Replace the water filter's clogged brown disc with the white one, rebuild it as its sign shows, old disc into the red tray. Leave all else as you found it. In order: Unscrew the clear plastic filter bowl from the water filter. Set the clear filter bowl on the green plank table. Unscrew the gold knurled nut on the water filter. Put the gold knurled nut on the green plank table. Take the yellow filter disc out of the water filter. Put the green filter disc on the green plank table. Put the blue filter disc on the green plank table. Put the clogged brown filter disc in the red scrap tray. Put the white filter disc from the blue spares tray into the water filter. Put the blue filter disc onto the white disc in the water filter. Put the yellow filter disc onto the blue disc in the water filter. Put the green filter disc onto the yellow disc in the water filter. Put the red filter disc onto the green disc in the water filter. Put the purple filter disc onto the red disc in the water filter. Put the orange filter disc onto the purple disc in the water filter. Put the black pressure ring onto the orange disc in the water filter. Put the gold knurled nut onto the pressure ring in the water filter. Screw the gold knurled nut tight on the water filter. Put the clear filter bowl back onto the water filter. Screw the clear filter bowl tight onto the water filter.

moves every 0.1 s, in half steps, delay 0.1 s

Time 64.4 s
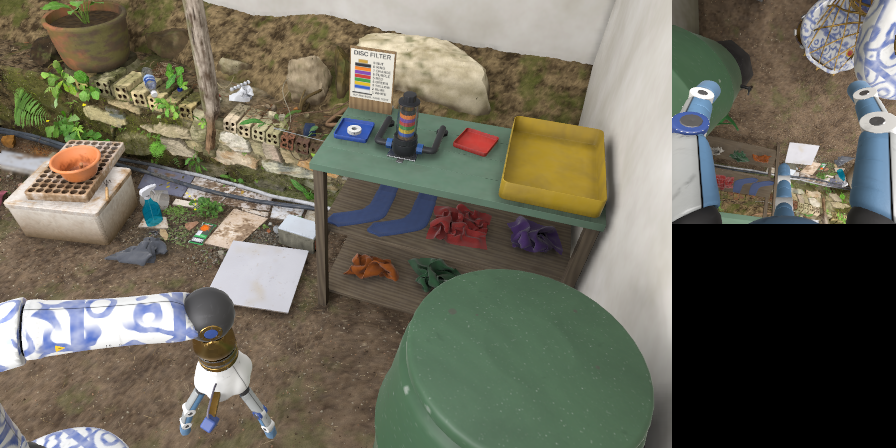C541 R454703364500600501415500553142t500418647i571541647m429541647e377631339

hold
R490500505500508500500
R472500514500522500500
R450498523500536500500
R432500532500548500500
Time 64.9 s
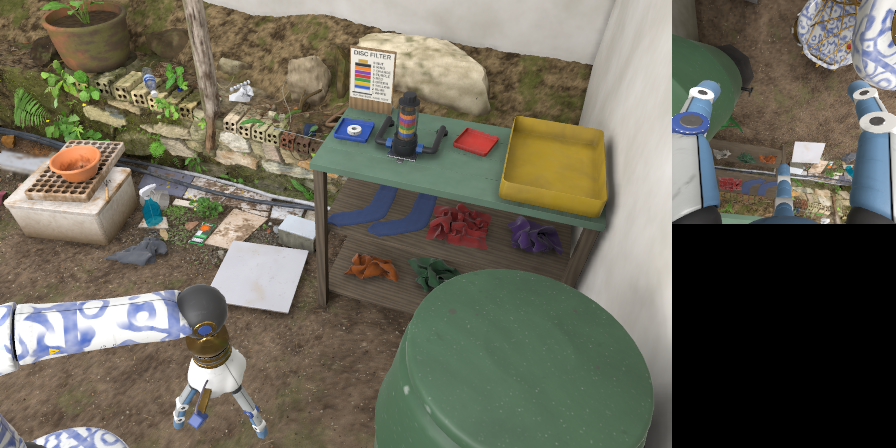C541 R448703367500600500424500565142t500418647i571541647m429541647e375631333

R423500535500556500500
R419500538500560500500
R430500533499552502500
R445500526501540503500
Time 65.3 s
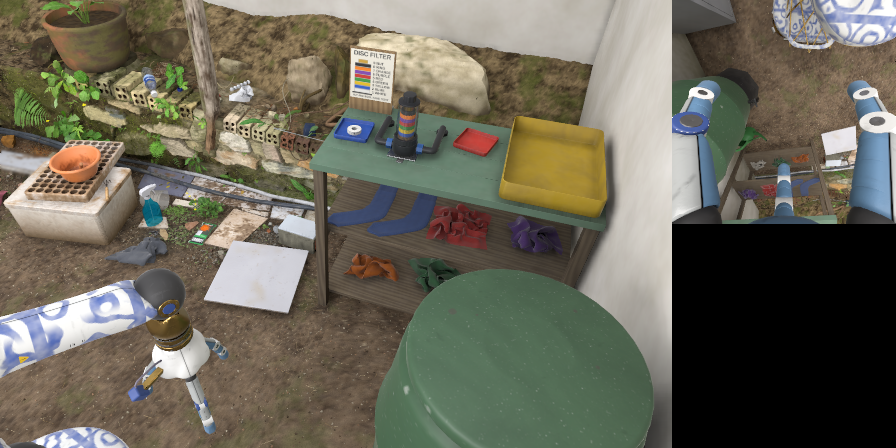C541 R432704375501600500457501590142t500418647i571541647m429541647e370632322

R465500516501526503500
hold
hold
R500498500500500500500
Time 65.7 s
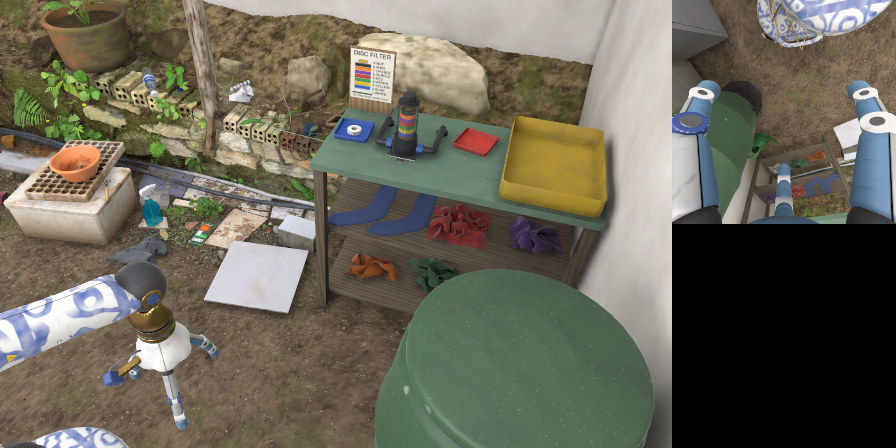C541 R427704376500600500467500595142t500418647i571541647m429541647e368632321

R500494500
R500486500e503486499
R502474501e502472501
R500464500e502462501
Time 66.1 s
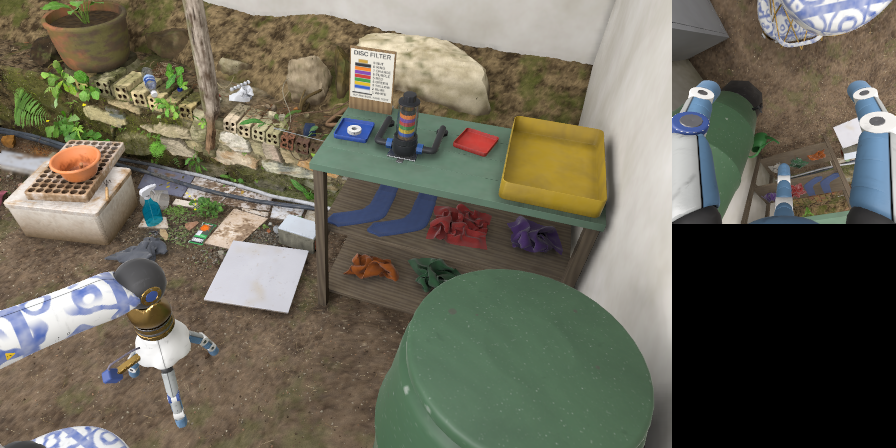C541 R427700377500600500467500595142t500418647i571541647m429541647e368630321

R500454500e500460500
R500448500e500458500
R500450500e500458500
R500458500e500458500
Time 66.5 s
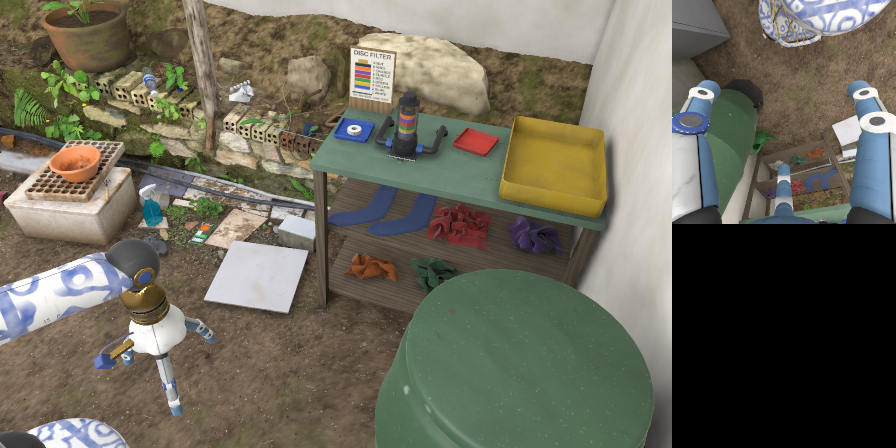C541 R427690377500600500467500595142t500418647i571541647m429541647e368621321

R500460500e500458500
R500460500e500458500
R500460500e500458500
R500460500e500458500
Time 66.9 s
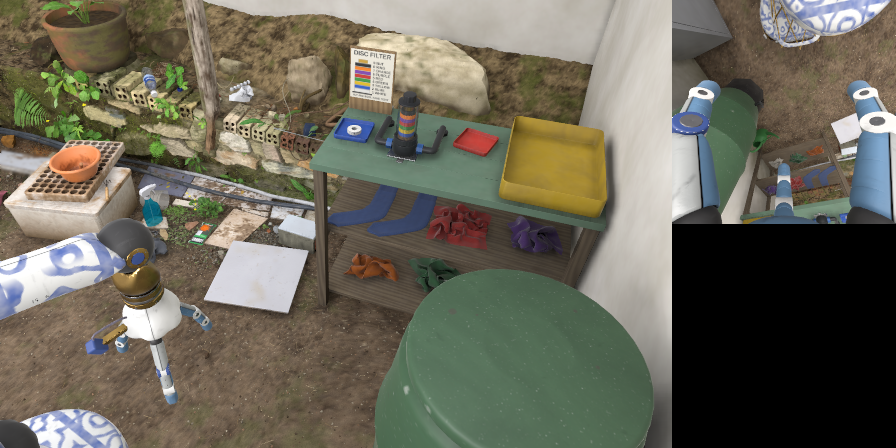C541 R427681377500600500467500595142t500418647i571541647m429541647e368611321

R500458500e500458500
R500458500e500458500
R500458500e500458500
R500458500e500458500
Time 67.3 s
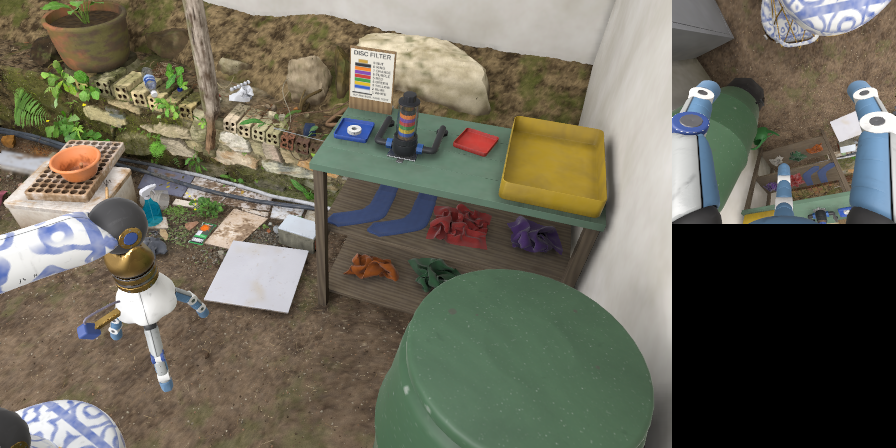C541 R427672377500600500467500595142t500418647i571541647m429541647e368602321

R500462500e499458502
R500472500e499458502
R500484500e502472501
hold
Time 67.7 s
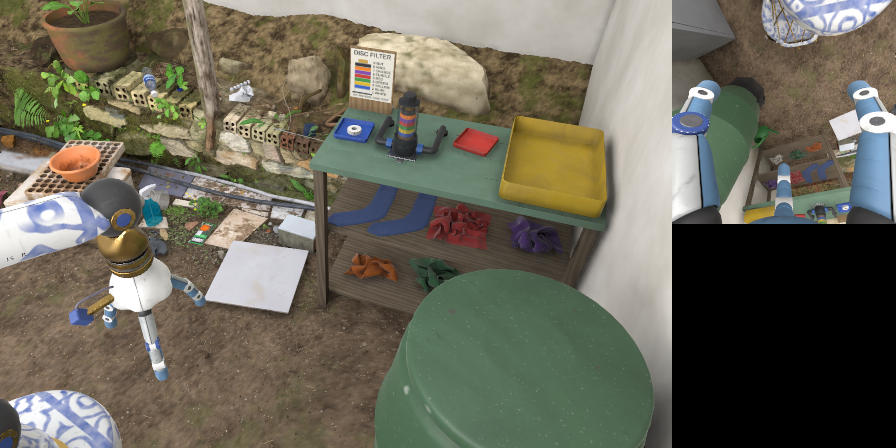C541 R427665377500600500467500595142t500418647i571541647m429541647e368594321

hold
hold
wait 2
B501500500
B503500500
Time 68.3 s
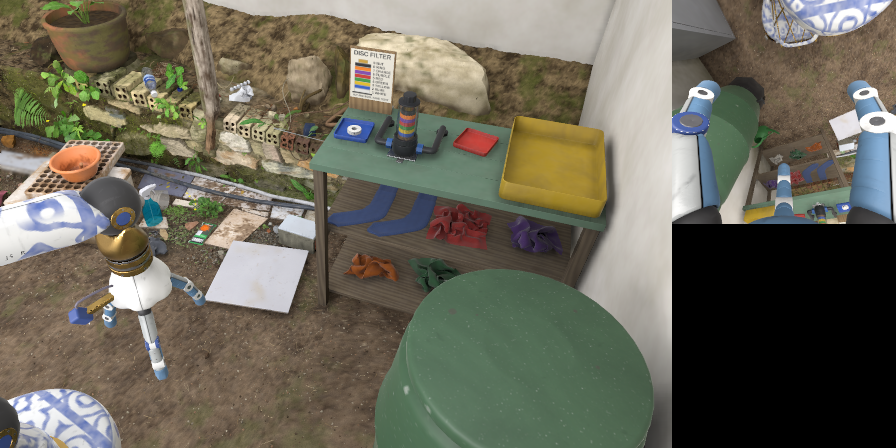C541 R427665377500600500467500595142t500418647i571541647m429541647e369594321

B506499501
B508499501
B511499501
B513499502
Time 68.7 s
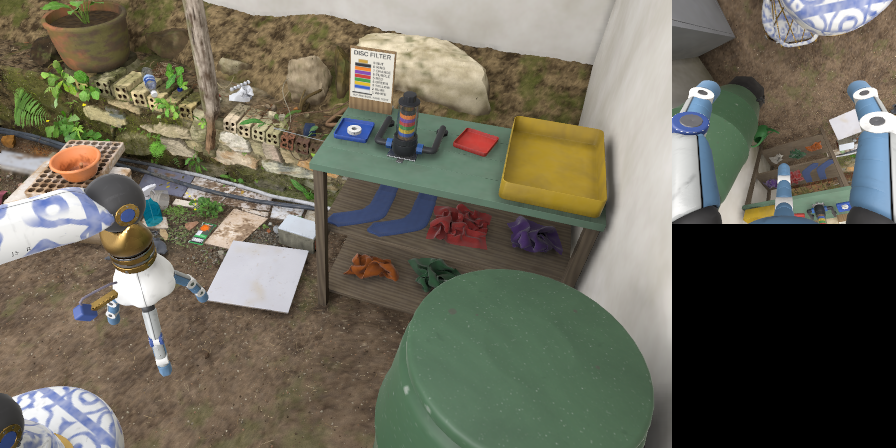C541 R429665379500600500467500594142t500418647i571541647m429541647e371594323

B515499502
B517499502
B520498502
B522498503
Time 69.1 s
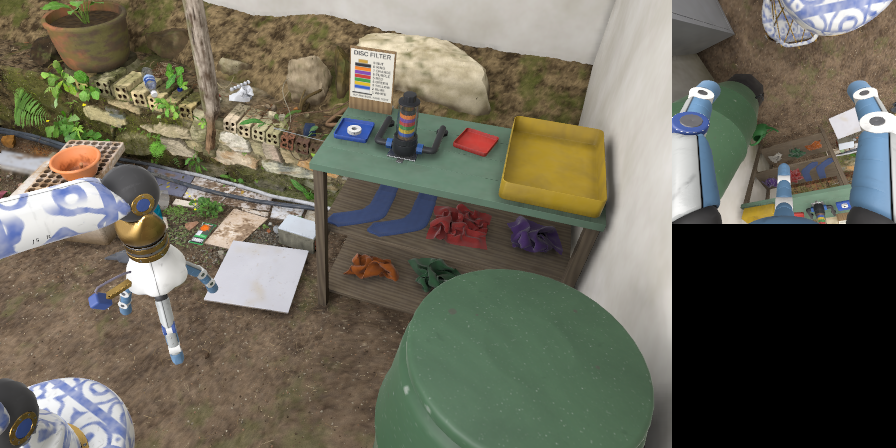C541 R433665385500600500467500594142t500418647i571541647m429541647e375594330

B524498503
B526498503
B528498503
B530498504
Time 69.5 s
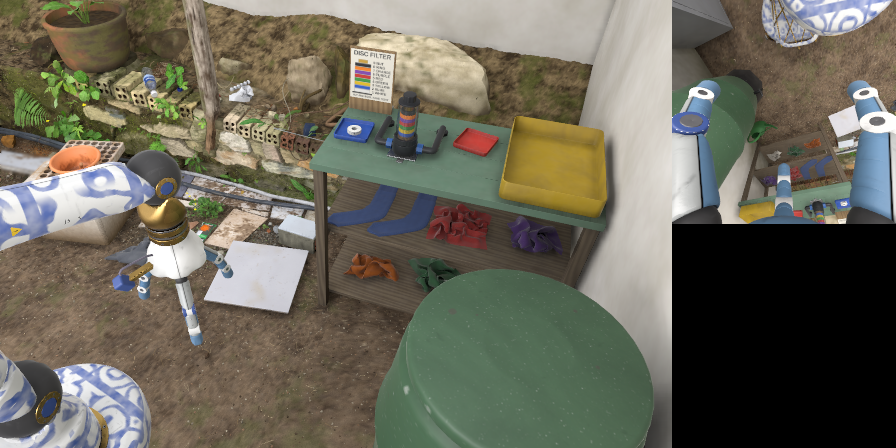C541 R439665394500600500466500594142t500418647i571541647m429541647e382594339

B532497504
B534497504
B536497504
B537497505
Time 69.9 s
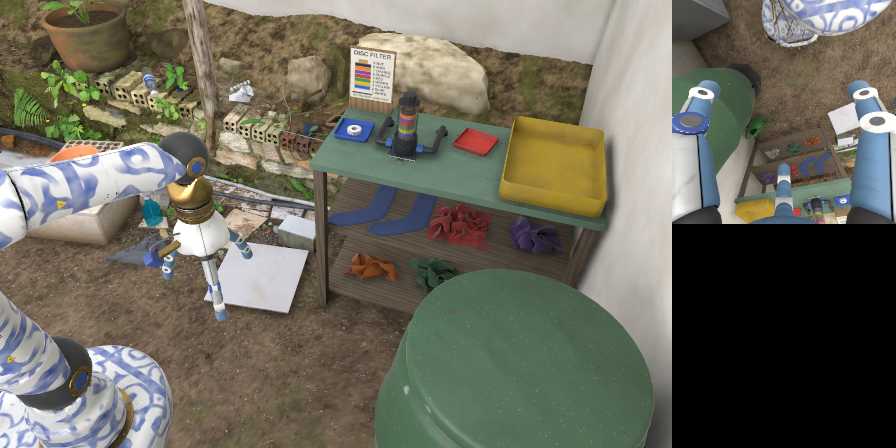C541 R448665408500600500465500594142t500418647i571541647m429541647e391594351

B538497505
B540497505
B543496505
B544496505
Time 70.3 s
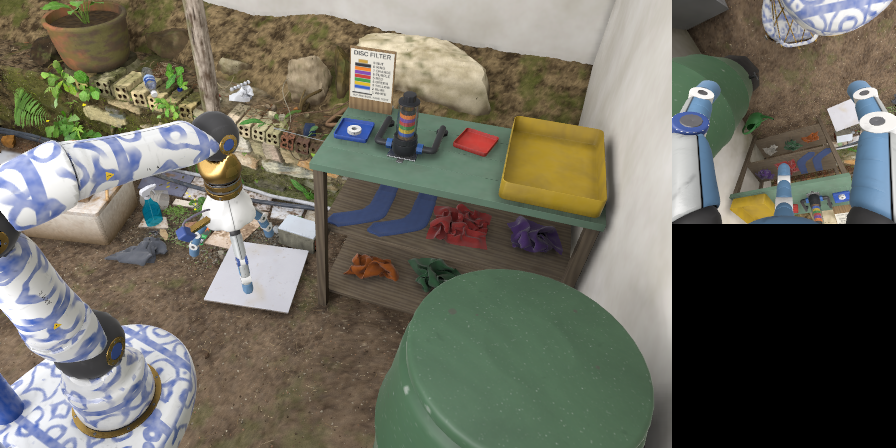C541 R456665422500600500463500593142t500418647i571541647m429541647e401594365

B545496506
B546497506
B547496506
B548496506
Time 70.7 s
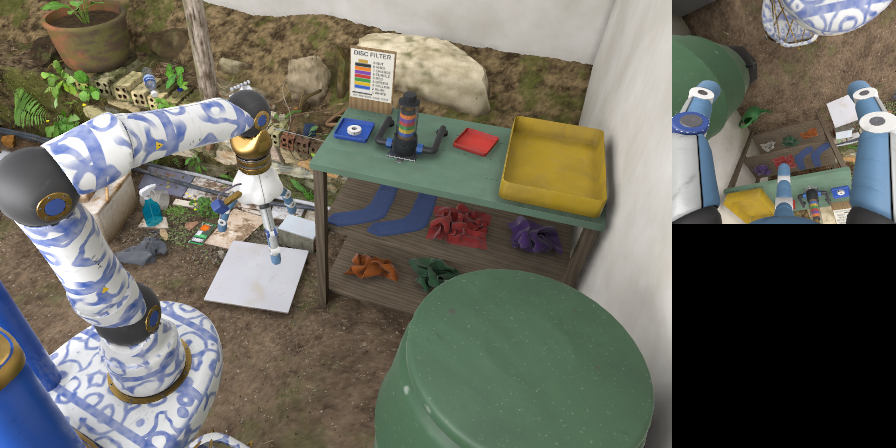C541 R466665439500600500462500592142t500418647i571541647m429541647e412594382

B549496506
B550496506
B551496506
B552496506
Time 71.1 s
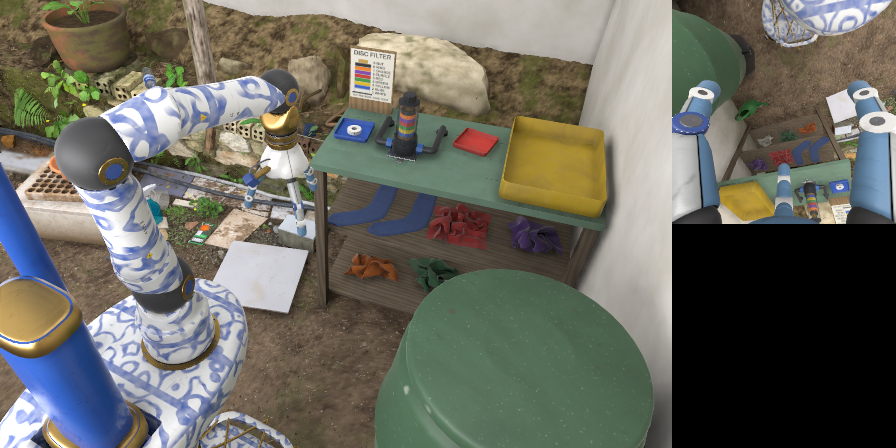C541 R476665459500600500460500592142t500418647i571541647m429541647e424594401

B553496506
B553496507
B553495507
B553495507
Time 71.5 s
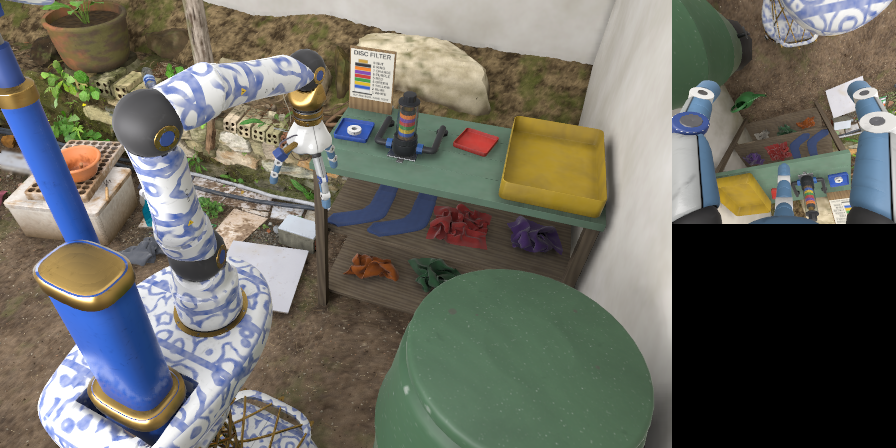C541 R488665480500600500458500591142t500418647i571541647m429541647e436594420

B553496506
B553496506
B553496506
B552496507
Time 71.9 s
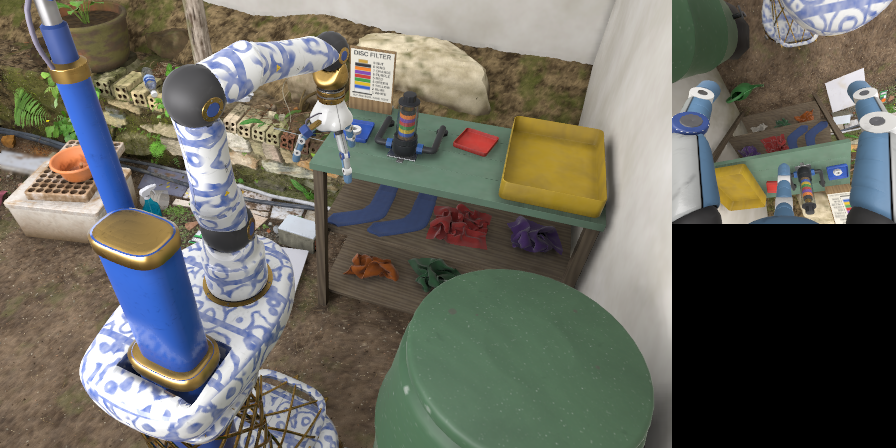C541 R498665501500600500456500590142t500418647i571541647m429541647e448594441

B552496507
B552495506
B552495506
B551496506
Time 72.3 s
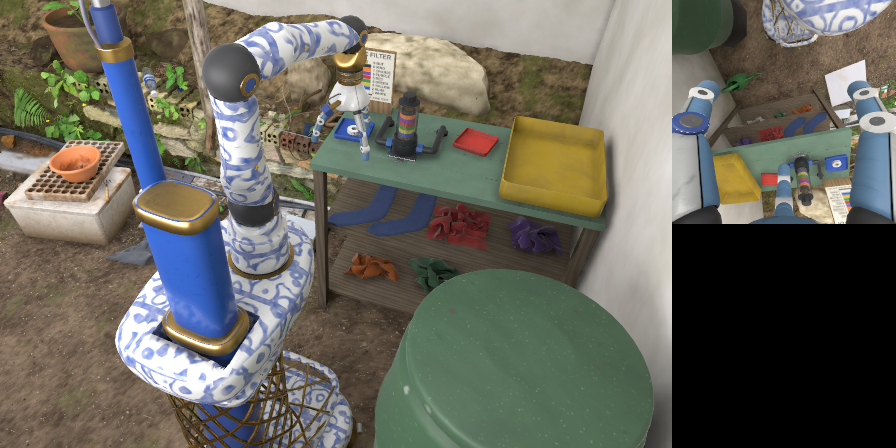C541 R509665522500600500455500589142t500418647i571541647m429541647e460594461

B550496506
B549496506
B548496506
B547496506
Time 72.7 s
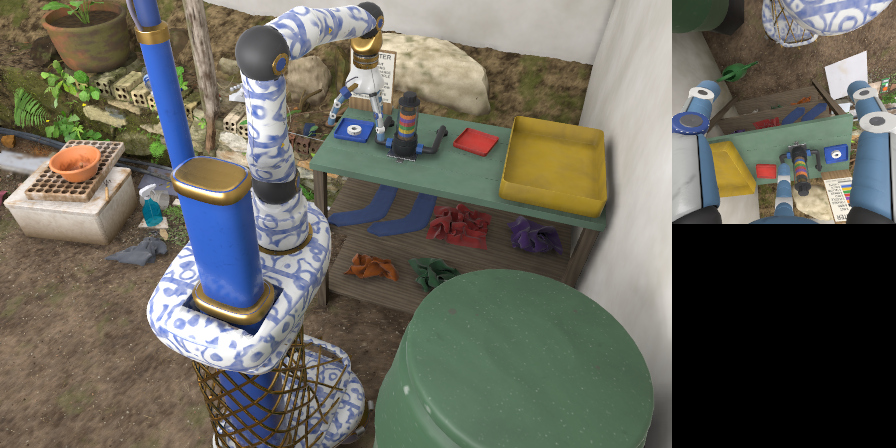C541 R518665542500600500453500588142t500418647i571541647m429541647e470594480

B546497506
B545497506
B544496505
B543496505
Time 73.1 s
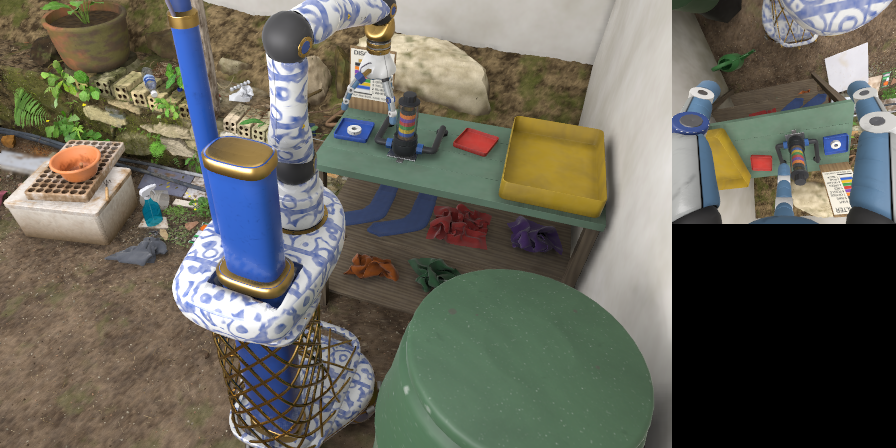C541 R526665561500600500451500587142t500418647i571541647m429541647e479594498

B541497505
B539497505
B537497505
B536497504
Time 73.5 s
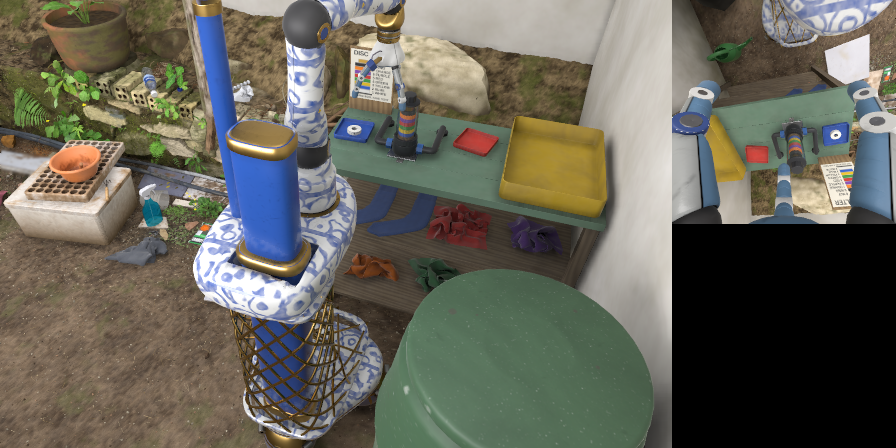C541 R533665578500600500450500587142t500418647i571541647m429541647e487594514

B535497504
B532497504
B530497504
B528498503
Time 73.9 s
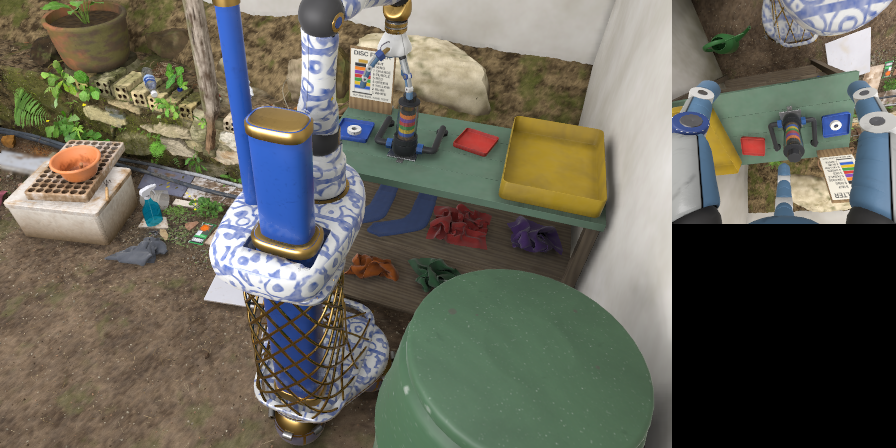C541 R539665592500600500449500586142t500418647i571541647m429541647e493594527

B527498503
B524498503
B522498503
B520498503
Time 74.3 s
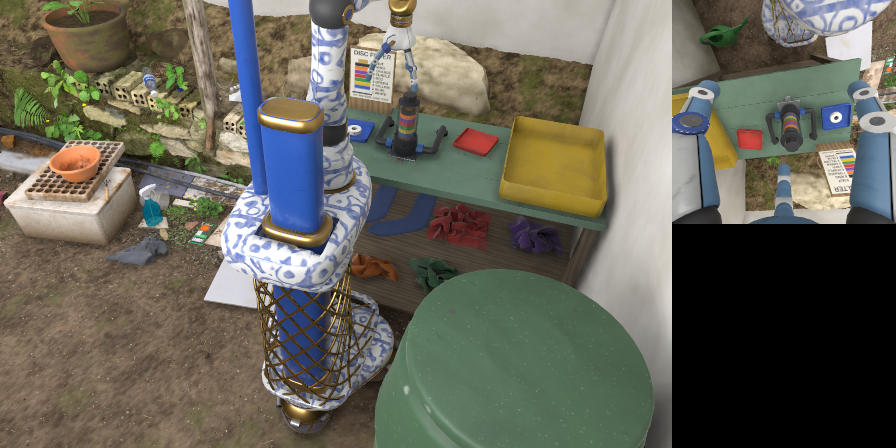C541 R543665603500600500448500586142t500418647i571541647m429541647e498594537

B518499502
B515499502
B513499502
B511499501
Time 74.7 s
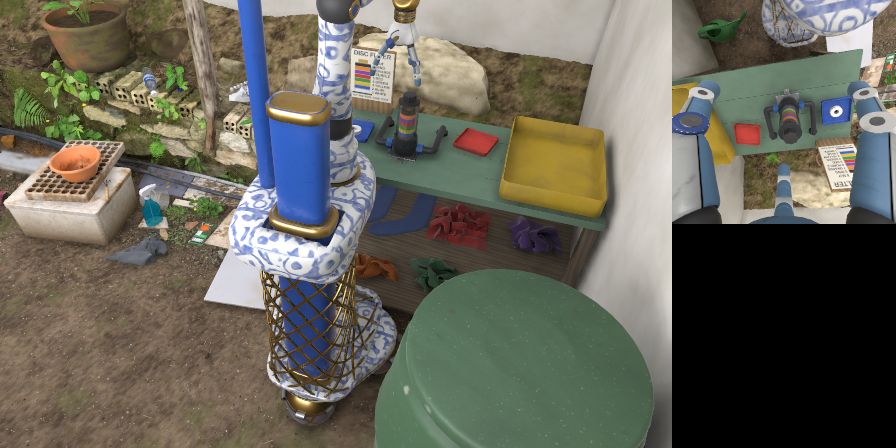C541 R546665610500600500448500585142t500418647i571541647m429541647e501594543

B509499501
B506499501
B504500500
hold
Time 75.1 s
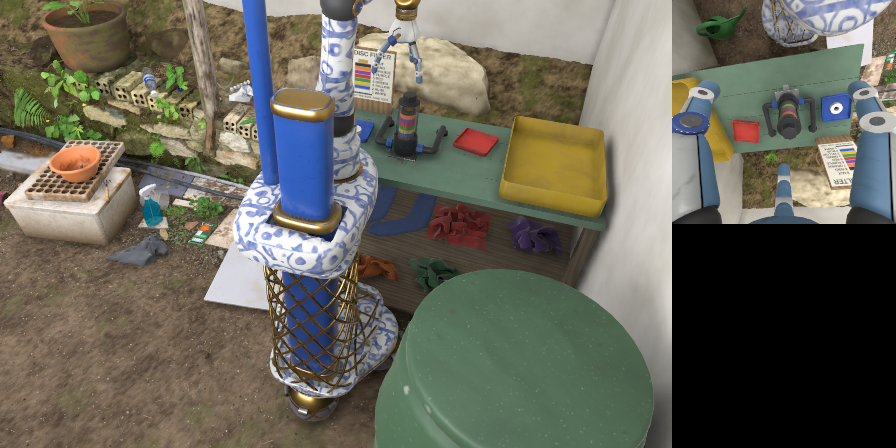C541 R547665613500600500447500585142t500418647i571541647m429541647e502594546

hold
hold
hold
hold
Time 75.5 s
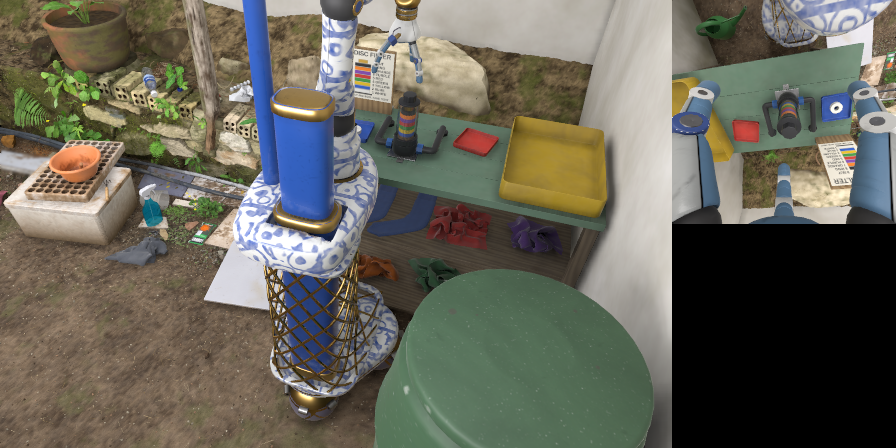C541 R547665613500600500447500585142t500418647i571541647m429541647e502594546

R503508510500540500500t500503500i498499500m502499500
R508518520500580500500t500508500i493496500m507496500
R510522527500600500500t500512500i490494500m510494500
R511524525500606500500t500511500i491494500m510495500
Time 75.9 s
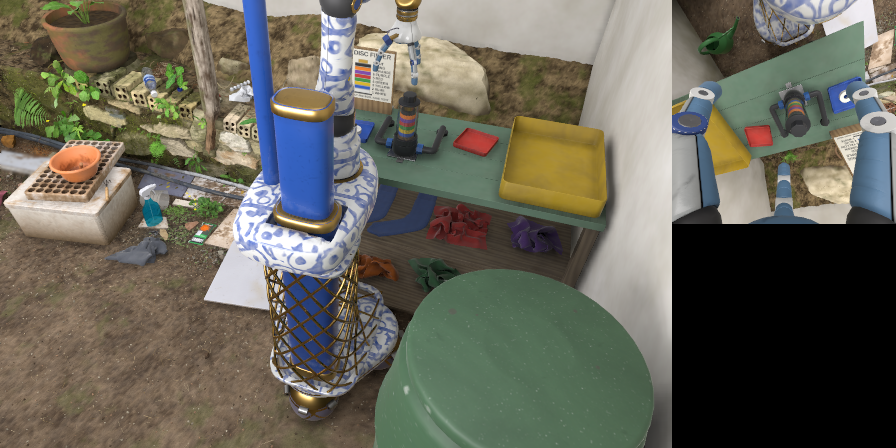C541 R548668616500600499484501599137t500423647i566538647m434538647e501593552

R511524525502612501500t500508500i491495500m509495500
R512524527503612499500t500506500i491495500m509495500
R510524527501612498500t500505500i491495500m509494500
R510524527501610498500t500505500i491495500m509494500
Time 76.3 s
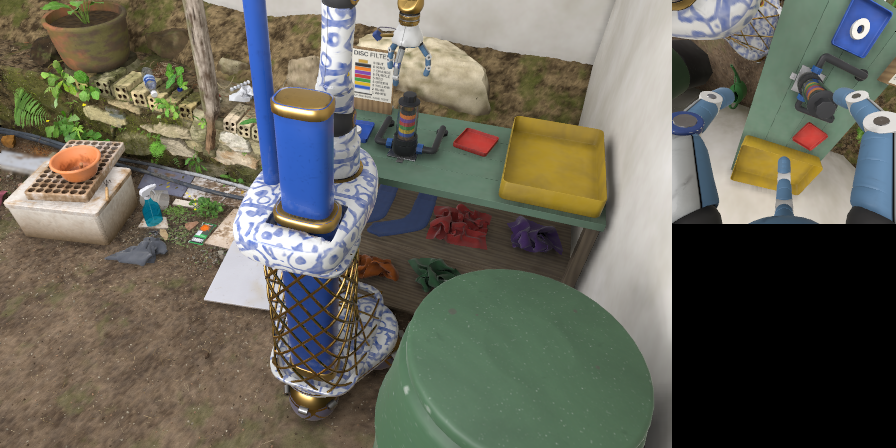C541 R551673622500600500562501578112t500434647i555532647m445532647e502593560

R510524527503612499500t500506500i491495500m509494500
R511526525503612499500t500507500i491495500m510495500
R511524525503610499500t500508500i490494500m510495500
R510524527502610501500t500508500i490494500m510495500
